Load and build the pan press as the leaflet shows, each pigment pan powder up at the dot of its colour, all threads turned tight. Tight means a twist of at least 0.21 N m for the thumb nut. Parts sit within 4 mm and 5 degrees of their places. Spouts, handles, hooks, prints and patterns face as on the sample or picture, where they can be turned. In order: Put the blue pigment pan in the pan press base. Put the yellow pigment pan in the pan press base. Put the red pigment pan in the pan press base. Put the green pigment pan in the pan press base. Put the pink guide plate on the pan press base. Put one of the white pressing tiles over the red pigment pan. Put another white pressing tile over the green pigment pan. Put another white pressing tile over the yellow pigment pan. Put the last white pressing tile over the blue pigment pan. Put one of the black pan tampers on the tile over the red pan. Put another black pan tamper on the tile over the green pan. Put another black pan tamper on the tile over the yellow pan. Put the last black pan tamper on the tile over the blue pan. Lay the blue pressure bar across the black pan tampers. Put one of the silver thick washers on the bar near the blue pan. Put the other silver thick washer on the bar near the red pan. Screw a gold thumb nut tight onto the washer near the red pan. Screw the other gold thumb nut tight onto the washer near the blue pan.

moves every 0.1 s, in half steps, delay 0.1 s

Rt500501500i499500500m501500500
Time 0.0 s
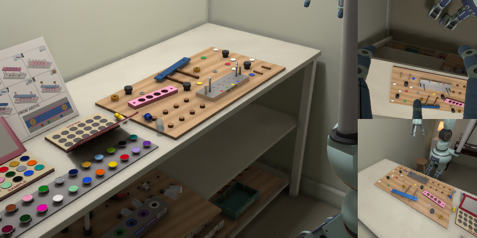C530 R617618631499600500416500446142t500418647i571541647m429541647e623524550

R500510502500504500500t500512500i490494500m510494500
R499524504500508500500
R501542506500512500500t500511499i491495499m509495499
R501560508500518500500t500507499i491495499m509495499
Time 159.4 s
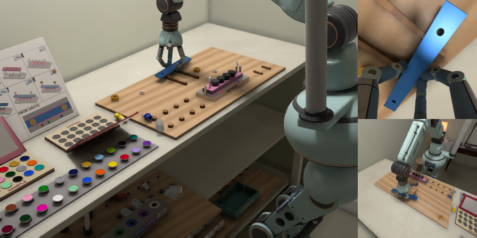C530 R486687674499600500415499553020t500473647i507512641m494512640e540573628

R556462452497506495500
R570462440495508493500
R577464433493508493500
R580468432495508493500
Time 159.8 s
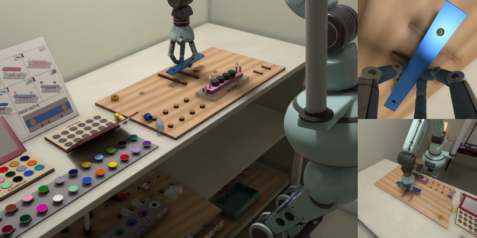C530 R500679662503600497418504557020t500473647i507512640m494512640e547558622

R582470430495508491500
R584472430493508491500
R581476434493508491500
R573484439495506491500
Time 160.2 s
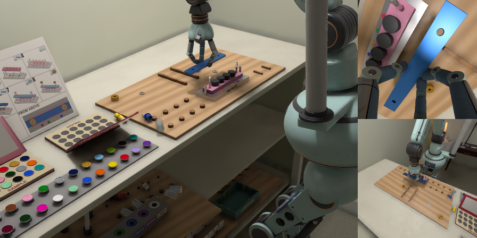C530 R518674648508599494422510562020t500473647i507512640m494512640e557545614

R563490447495506493500
R544498462
R526504478497502495500
R511506492
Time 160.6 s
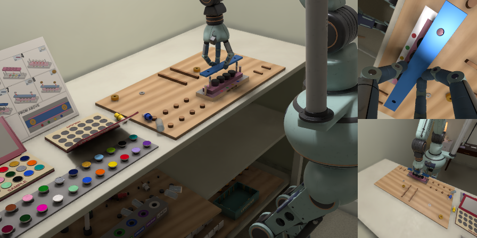C530 R529673639511599491425514564020t500473647i507512640m494512640e561541610

hold
R500500500
hold
hold
R500500500502500498500
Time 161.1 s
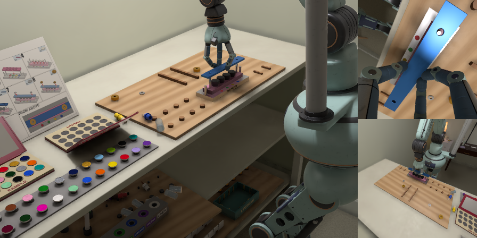C530 R529673639512599491425515564020t500473647i507512640m494512640e561541610

R500502502505502497500
R500506500
R500508500
R500508500
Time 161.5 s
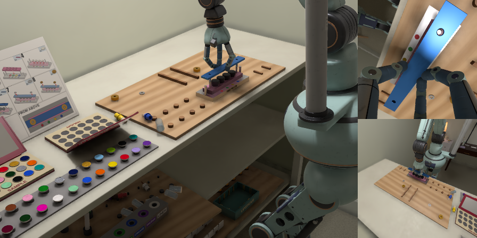C530 R529674639513599492426515565020t500473647i507512640m494512640e560542610

R500508500
hold
hold
hold
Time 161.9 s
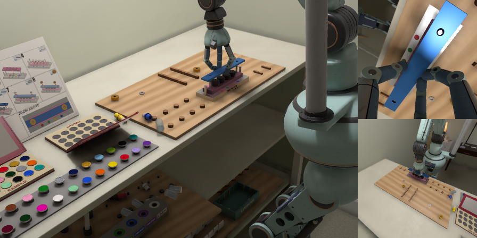C530 R529676639513599492426515565020t500473647i507512640m494512640e559542611

R500508502
R500516502
R500518500
R500516500
